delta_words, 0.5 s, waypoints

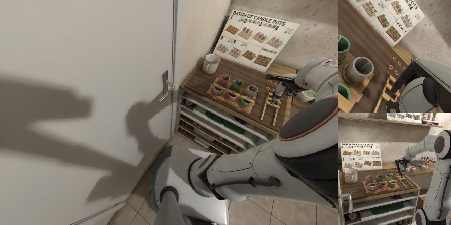R 577 490 384, 19 98 -8, 57 -4 82, 9, tips 22 45 176, 22 89 178, 9 61 104, -14 57 93, -31 57 81. Camera 578, 0 86 51, 100 0 0

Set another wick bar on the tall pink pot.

R right 40 down 23 near 4 tipright 1 close 1t500500500i500500500m500500502r500500501l501499502
